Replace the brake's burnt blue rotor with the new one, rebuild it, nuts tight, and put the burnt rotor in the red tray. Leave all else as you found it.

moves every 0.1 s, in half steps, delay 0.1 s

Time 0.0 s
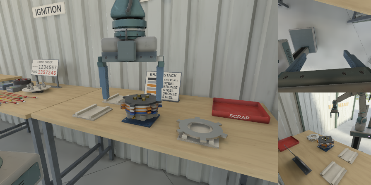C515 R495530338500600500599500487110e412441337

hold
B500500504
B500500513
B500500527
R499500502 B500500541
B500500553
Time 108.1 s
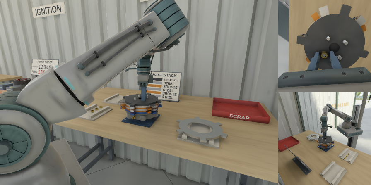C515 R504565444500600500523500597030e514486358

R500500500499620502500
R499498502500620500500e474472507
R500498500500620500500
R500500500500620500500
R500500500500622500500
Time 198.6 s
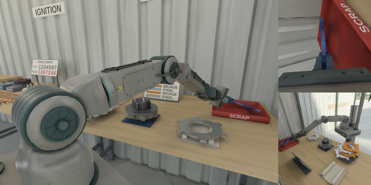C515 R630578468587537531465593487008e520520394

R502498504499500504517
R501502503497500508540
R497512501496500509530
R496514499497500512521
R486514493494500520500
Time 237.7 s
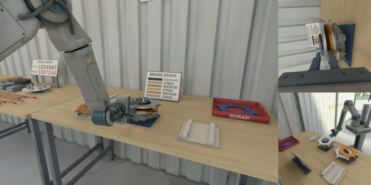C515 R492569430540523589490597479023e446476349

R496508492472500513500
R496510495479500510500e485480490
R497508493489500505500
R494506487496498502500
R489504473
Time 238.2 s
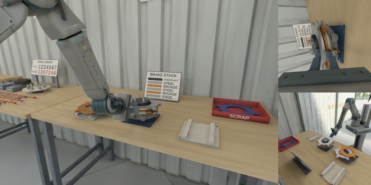C515 R491572428537542583483591462022e443470345

R464504471500504500500
R428500488504510498500
R398500509507514497540
R382500517508518496540e407500539
R374500519509520494534e397506542
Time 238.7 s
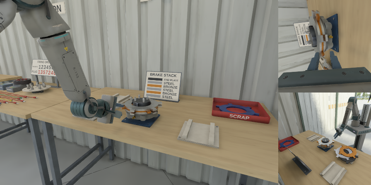C515 R471572426545537581481593467060e429468349

R369500523509520494500e398512537
R374500526509520494500e400518534
R376498530509522494500
R377498536510522492500
R378498541510522492500
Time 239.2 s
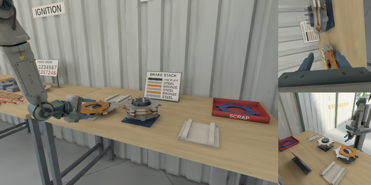C515 R437571434562527574483596479064e403473358

R382500546510522492500
R384498550508522491500
R396498548507520493500
R414498541506518494500
R445500528503512495500
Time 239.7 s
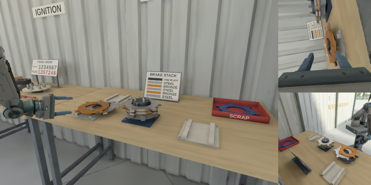C515 R408571446576517562487599489064e384488365

R475500512
hold
hold
hold
hold
R502498501
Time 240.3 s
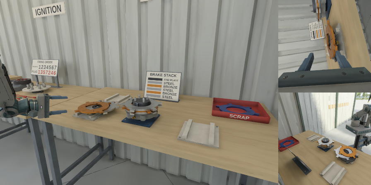C515 R405571448578516561488599490064e381490366

R502498501
hold
hold
R510516507507500493500
R520530513513500485500
R522538517514500483500
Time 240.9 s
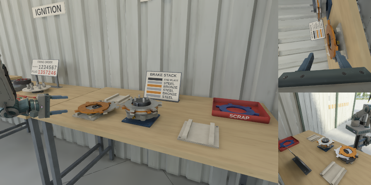C515 R406572448578513561490599492064e381492367

R523530516512500486500
R535516523506500492500
R548506537
R558500543
R555498540
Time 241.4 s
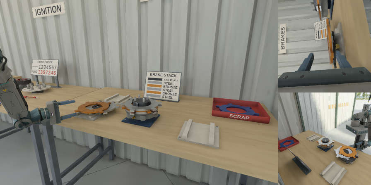C515 R416578456579500561500600500064e383505373

R535498526
hold
hold
R498500499500500500460
R500500500500500500460
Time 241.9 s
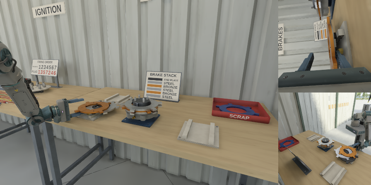C515 R422578461579501561500600499064e386507374

R501500498500500500460
R501492498502500501475
hold
hold
hold
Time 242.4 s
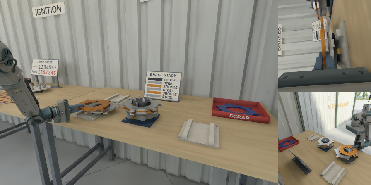C515 R422579461579503562498600498008e386506374

hold
hold
R500470500506500492500
R498446499
R499418497507500493500
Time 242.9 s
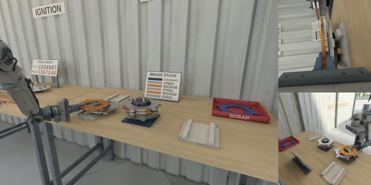C515 R422578461579504561497600497008e387505373

R502404497508500491500
R513408494508494491500
R528430487504488493500
R560454475503476495500
R587468464506466494500
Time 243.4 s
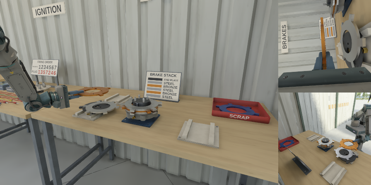C515 R424558460575501566499600499008e390488367

R605484455506460494500
R612492452506458494500
R615498454505458496500
R617498455505456496500
R618496461505456496500e604512493
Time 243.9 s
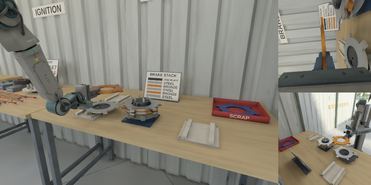C515 R453555449539501592500600499008e416475359

R619494467507456497500e605526494
R620494472508456498500e612540495
R622494476508456498500e613554496
R623494479508456498500e613568494
R619494481508456498500e612582491
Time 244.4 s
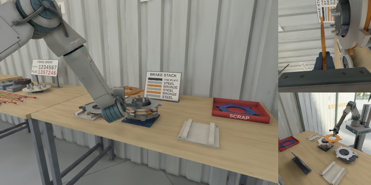C515 R484556441494502600500600498008e445486357

R603496483507464500500e597584488
R582496485507472500500
R548504489509484501500
R525510495508492503500
R508508498
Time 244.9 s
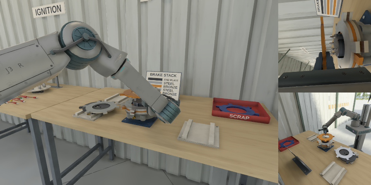C515 R506558437466501594501600499008e463503355

hold
R498490499511502502500
hold
R498494499508500503500
R498496499
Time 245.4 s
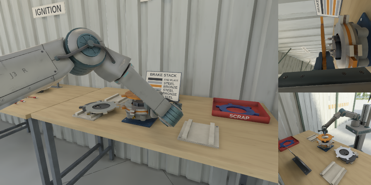C515 R506560437466500594501600500008e463504355

R496502502508496503500
R497510505508494503500
R498516503
R500518500508500503500
R498514499
